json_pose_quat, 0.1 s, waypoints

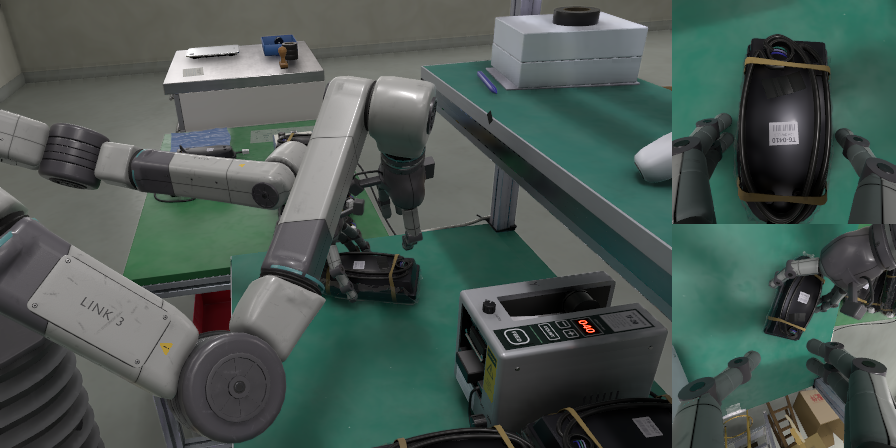R 637 -344 929, 31 27 -91, 44 81 39, 50, tips 0 -35 145, 12 33 147, -12 32 146. L 653 -229 779, 27 -40 -88, -83 -56 1, 114, tips 0 66 145, 12 -65 147, -12 -64 146. Camera 39 -840 1356, 60 64 -48, 71 -70 -5
{"right": {"position": [0.637, -0.344, 0.929], "rotation": [0.116, 0.256, 0.943, 0.176], "gripper": 0.050, "thumb": [0.000, -0.035, 0.145], "index": [0.012, 0.033, 0.147], "middle": [-0.012, 0.032, 0.146]}, "left": {"position": [0.653, -0.229, 0.779], "rotation": [0.120, 0.855, -0.454, 0.219], "gripper": 0.114, "thumb": [0.000, 0.066, 0.145], "index": [0.012, -0.065, 0.147], "middle": [-0.012, -0.064, 0.146]}}

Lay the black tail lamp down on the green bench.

{"right": {"position": [0.638, -0.344, 0.929], "gripper": 0.051, "thumb": [0.000, -0.035, 0.146], "middle": [-0.012, 0.033, 0.146]}, "left": {"position": [0.651, -0.224, 0.816], "rotation": [0.120, 0.855, -0.454, 0.222], "gripper": 0.115, "thumb": [0.000, 0.067, 0.145], "index": [0.012, -0.064, 0.147], "middle": [-0.012, -0.065, 0.146]}}
